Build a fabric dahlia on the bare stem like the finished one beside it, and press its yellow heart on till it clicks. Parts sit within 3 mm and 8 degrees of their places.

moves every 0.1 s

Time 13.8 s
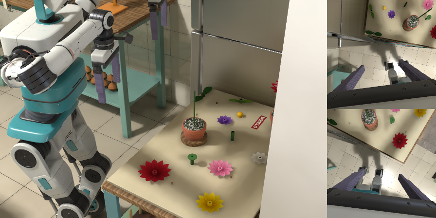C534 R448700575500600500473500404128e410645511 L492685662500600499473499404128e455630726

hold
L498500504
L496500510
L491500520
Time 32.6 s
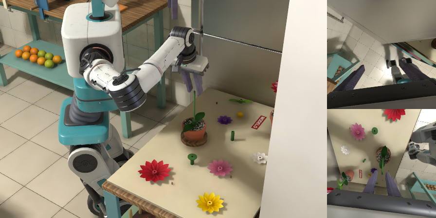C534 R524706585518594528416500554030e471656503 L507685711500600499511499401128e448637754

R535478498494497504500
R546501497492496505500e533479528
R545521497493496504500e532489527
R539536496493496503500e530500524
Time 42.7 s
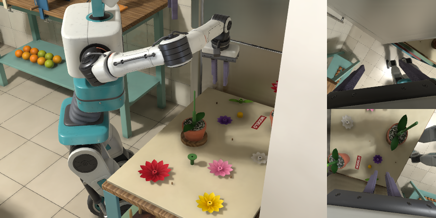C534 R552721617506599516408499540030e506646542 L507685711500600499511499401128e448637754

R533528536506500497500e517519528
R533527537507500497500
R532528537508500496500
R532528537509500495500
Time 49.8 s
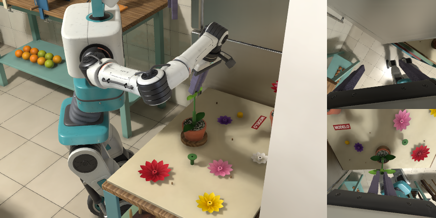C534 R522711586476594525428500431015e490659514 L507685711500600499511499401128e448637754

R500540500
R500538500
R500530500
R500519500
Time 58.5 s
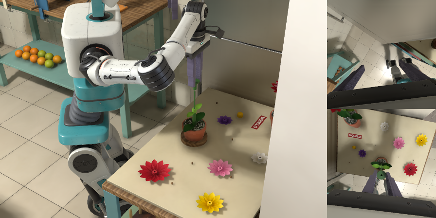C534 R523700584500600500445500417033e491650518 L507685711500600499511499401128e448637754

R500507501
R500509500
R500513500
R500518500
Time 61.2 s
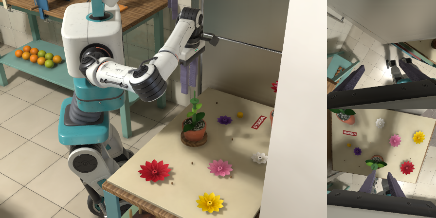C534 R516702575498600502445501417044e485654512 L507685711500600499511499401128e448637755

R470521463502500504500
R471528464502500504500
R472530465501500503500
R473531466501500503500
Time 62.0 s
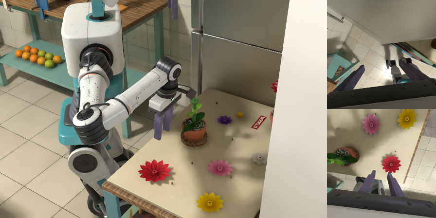C534 R491729546489599508445501417044e445677493 L507685711500600499511499401128e448637755

R478539473501500503500
R482541477
R487539483500500501500
R493531491
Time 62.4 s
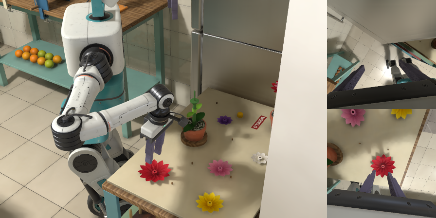C534 R484747537486599510445500417044e428682494 L507685711500600499511499401128e448637755

R497521497
R500512499
R500506500
R500502500500500500500
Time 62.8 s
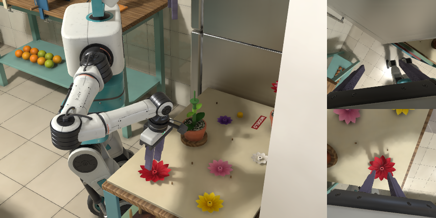C534 R484752537486599509445500417044e427681494 L507685711500600499511499401128e448637755

hold
hold
R501506500500500500478e501503500
R501512500
R500516500
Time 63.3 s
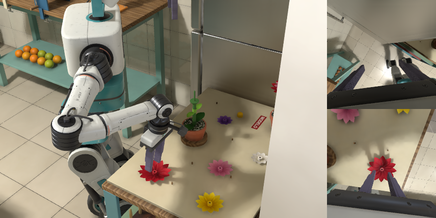C534 R484754537486599509445500417036e428682494 L507685711500600499511499401128e448637754

R500517500
R500514500
R500509500
R500504500
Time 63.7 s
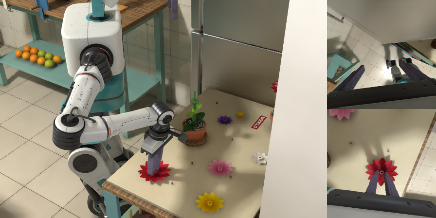C534 R484760537486599509445500417022e429681494 L507685711500600499511499401128e448637754

hold
hold
R500500500500500500489
hold
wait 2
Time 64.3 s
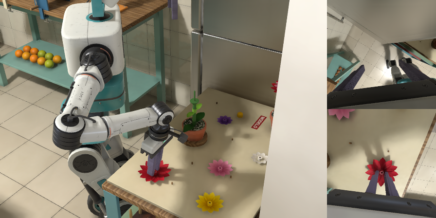C534 R484760537486599509445500417017e429681494 L507685711500600499511499401128e448637754

hold
hold
R500496500
R500488500
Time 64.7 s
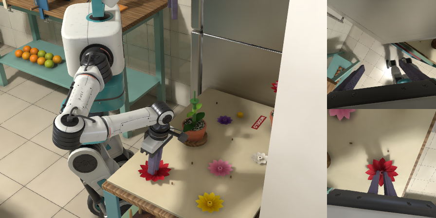C534 R484759537486599509445500417015e429681494 L507685711500600499511499401128e448637754

R504477505
R510466513
R515459519500501501500
R518457523500502501500
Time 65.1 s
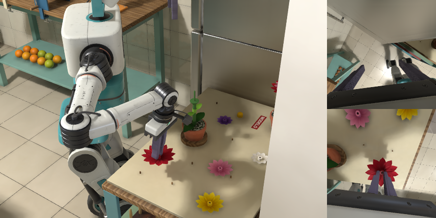C534 R489744543486599509444500417015e435680493 L507685711500600499511499401128e448637754

R520457525500503500500
R521458526500503500500
R521458527501503500500
R521458528501503500500
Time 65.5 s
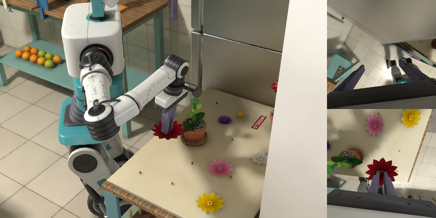C534 R498725554487599510441500420015e453674494 L507685711500600499511499401128e448637754

R521459527500503500500e542476513
R522459527500503500500e539472515
R520462525
R517469522501501500500
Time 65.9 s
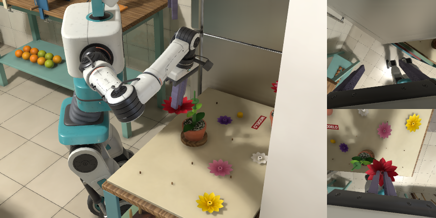C534 R507708565487599510438500422015e470663500 L507685711500600499511499401128e448637755

R512478515
R507486509
R504492505
R502496503
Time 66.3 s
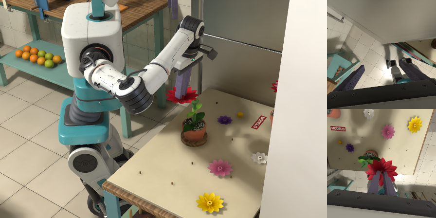C534 R510702569487599511438500422015e476659504 L507685711500600499511499401128e448637755

hold
R501500500
hold
hold
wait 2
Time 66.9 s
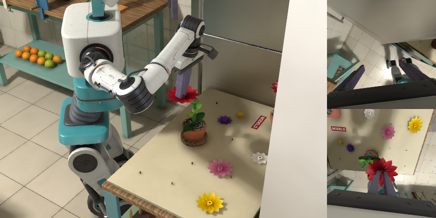C534 R510702569487599511438500422015e476659504 L507685711500600499511499401128e448637755

R504500506
R509500514
R514501521
R517502525
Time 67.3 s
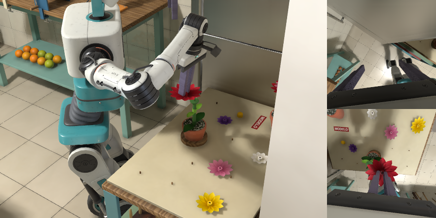C534 R514702574487599511438500422015e481657508 L507685711500600499511499401128e448637755

R517502525e520489519
R515502523
R512501517
R508502511
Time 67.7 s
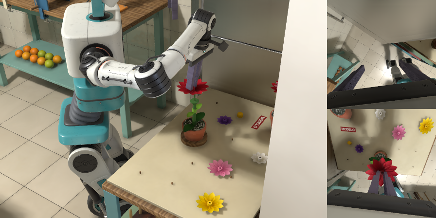C534 R520703584487599510438500422015e489653515 L507685711500600499511499401128e448637754

R504503506
R502504503
R501506501
R500509500
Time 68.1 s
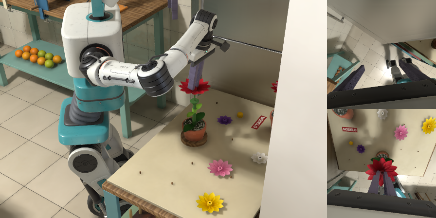C534 R522705586487599511438500422015e491654516 L507685711500600499511499401128e448637754

R500512499
R500516500
R500520500
R500520500
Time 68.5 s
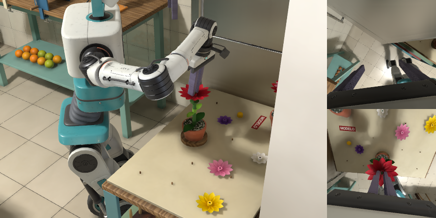C534 R522712585487599511438500422015e491656515 L507685711500600499511499401128e448637755

R500514500
R500507500
R500503500
hold
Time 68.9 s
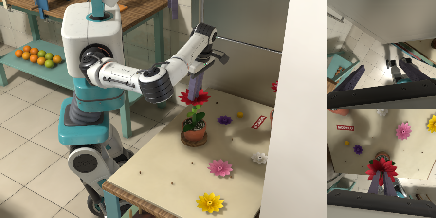C534 R522716586487599511438500422015e491658515 L507685711500600499511499401128e448637755

hold
hold
R500500500500501500510
R500500500500501500507
hold
